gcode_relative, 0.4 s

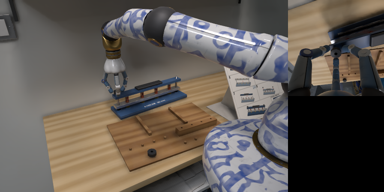R 665 198 111, 1 0 -100, -69 -72 -1, 38, tips 0 -26 146, 23 14 146, -24 14 146. Base. Camera -121 462 488, 80 -40 -44, -46 -89 -4

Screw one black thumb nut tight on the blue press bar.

G91 G1 X0.3 Y0.4 Z0.6 A-0.1 B0.0 C32.5 S38.6
M100 (thumb) 0.0 -1.0 0.1
M100 (middle) 0.1 -0.1 1.0
